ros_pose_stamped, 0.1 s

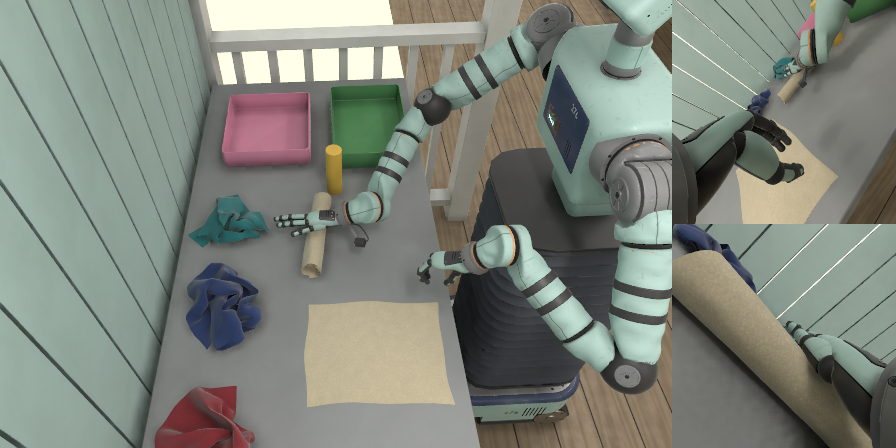R 623 -47 -5, 48 -5 -88, 87 -8 48, 26, tips 49 86 63, 23 121 81, 3 129 86. L 330 179 108, 8 -3 -100, -96 28 -9, 29, tips 12 -19 105, 18 -60 105, 3 -60 106. Base. Camera 558 822 1067, -1 -65 -76, -100 4 -2
right_pose: {position: {x: 0.6229, y: -0.0469, z: -0.0045}, orientation: {x: 0.717, y: 0.652, z: 0.165, w: 0.184}}
right_gripper: {position: 0.0262}
right_thumb: {thumb_x: 0.0489, thumb_y: 0.0859, thumb_z: 0.0629}
right_index: {index_x: 0.0229, index_y: 0.1208, index_z: 0.0813}
right_middle: {middle_x: 0.0034, middle_y: 0.1287, middle_z: 0.0861}
left_pose: {position: {x: 0.3304, y: 0.1788, z: 0.1078}, orientation: {x: -0.600, y: 0.799, z: -0.035, w: 0.025}}
left_gripper: {position: 0.0286}
left_thumb: {thumb_x: 0.0124, thumb_y: -0.0186, thumb_z: 0.1047}
left_index: {index_x: 0.0175, index_y: -0.0598, index_z: 0.1054}
left_middle: {middle_x: 0.0034, middle_y: -0.0599, middle_z: 0.1056}
base: {forward: 0.0000, left: 0.0000, turn_left: 0.000}

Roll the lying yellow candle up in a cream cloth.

right_pose: {position: {x: 0.6368, y: -0.0497, z: -0.0063}, orientation: {x: 0.717, y: 0.652, z: 0.166, w: 0.186}}
right_gripper: {position: 0.0258}
right_thumb: {thumb_x: 0.0472, thumb_y: 0.0869, thumb_z: 0.0620}
right_index: {index_x: 0.0228, index_y: 0.1208, index_z: 0.0814}
right_middle: {middle_x: 0.0034, middle_y: 0.1288, middle_z: 0.0859}
left_pose: {position: {x: 0.3305, y: 0.1784, z: 0.1078}, orientation: {x: -0.600, y: 0.799, z: -0.035, w: 0.025}}
left_gripper: {position: 0.0285}
left_thumb: {thumb_x: 0.0125, thumb_y: -0.0190, thumb_z: 0.1042}
left_index: {index_x: 0.0175, index_y: -0.0598, index_z: 0.1053}
left_middle: {middle_x: 0.0033, middle_y: -0.0600, middle_z: 0.1057}
